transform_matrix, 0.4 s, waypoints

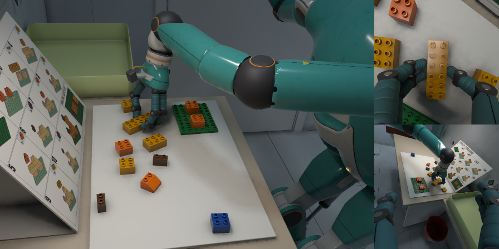R 291 -392 303, 56 73 -38, 81 -40 42, 126, tips 0 -75 146, 12 74 147, -12 74 147. L 558 -137 29, 27 14 -95, 45 -90 0, 30, tips 0 24 146, 12 -23 147, -12 -23 147. Base. Camera 695 657 586, -25 -78 -58, -96 26 6
right matrix: -0.154 0.811 0.565 0.291 0.551 -0.404 0.730 -0.392 0.820 0.424 -0.385 0.303; gripper: 0.126; thumb: 0.000 -0.075 0.146; index: 0.012 0.074 0.147; middle: -0.012 0.074 0.147
left matrix: 0.854 0.445 0.269 0.558 0.424 -0.896 0.137 -0.137 0.301 -0.003 -0.954 0.029; gripper: 0.030; thumb: 0.000 0.024 0.146; index: 0.012 -0.023 0.147; middle: -0.012 -0.023 0.147
base: 0.000 0.000 0.000

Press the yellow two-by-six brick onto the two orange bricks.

right matrix: -0.154 0.811 0.565 0.291 0.551 -0.404 0.730 -0.392 0.820 0.424 -0.385 0.302
left matrix: 0.872 0.405 0.274 0.557 0.386 -0.914 0.124 -0.137 0.301 -0.002 -0.954 0.035; gripper: 0.011; thumb: 0.000 0.000 0.135; index: 0.012 -0.003 0.140; middle: -0.012 -0.004 0.141
